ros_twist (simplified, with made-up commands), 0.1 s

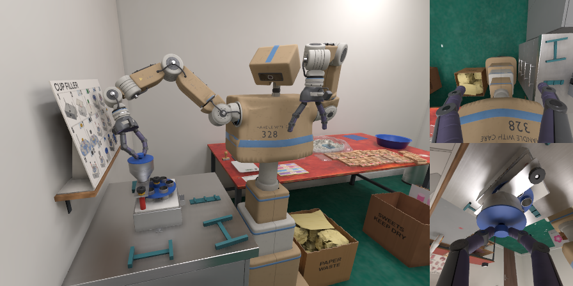R 134 -636 1128, 35 35 -87, -70 71 0, 20, tips 0 -19 146, 0 18 146. L 283 -16 1230, 0 0 -100, 0 -100 0, 126, tips 0 75 146, 0 -74 147. Base. Camera 941 -549 1409, -92 24 -30, 25 97 0

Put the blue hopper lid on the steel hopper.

right_twist: {linear: {x: 0.000, y: 0.003, z: -0.004}, angular: {x: -0.11, y: 0.15, z: 0.00}}
right_gripper: {position: 0.005}
right_thumb: {thumb_x: 0.000, thumb_y: 0.000, thumb_z: 0.000}
right_index: {index_x: 0.000, index_y: 0.000, index_z: 0.000}
left_twist: {linear: {x: 0.000, y: 0.000, z: 0.000}, angular: {x: 0.00, y: 0.00, z: 0.00}}
left_gripper: {position: 0.126}
left_thumb: {thumb_x: 0.000, thumb_y: 0.000, thumb_z: 0.000}
left_index: {index_x: 0.000, index_y: 0.000, index_z: 0.000}
cmd_vel: {linear: {x: 0.000, y: 0.000}, angular: {z: 0.00}}
